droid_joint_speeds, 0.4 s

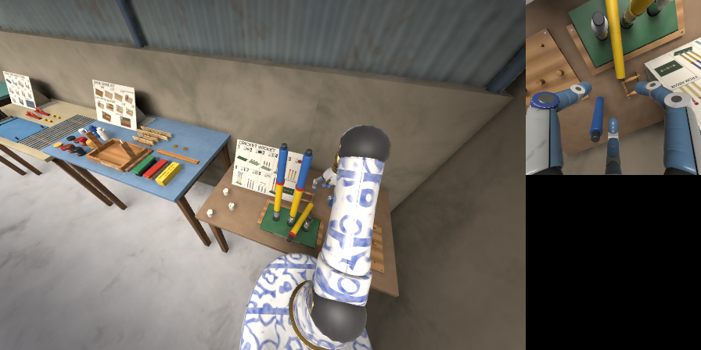R joints 9 43 -14 93 20 49 -50, 536 -137 226, 0 11 -99, 96 29 3, 71, tips 0 -44 147, 38 22 147, -38 22 146. Torso joints 576. Base. Camera 18 153 918, 66 2 -75, 2 -100 0

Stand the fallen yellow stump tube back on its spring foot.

[-0.02, 0.18, 0.06, 0.20, 0.33, -0.46, 0.35, 0.49, 0.000, 0.000, 0.000, 0.000, 0.000, 0.000, 0.000, 0.000, 0.000, 0.000, 0.000, 0.000, 0.000]
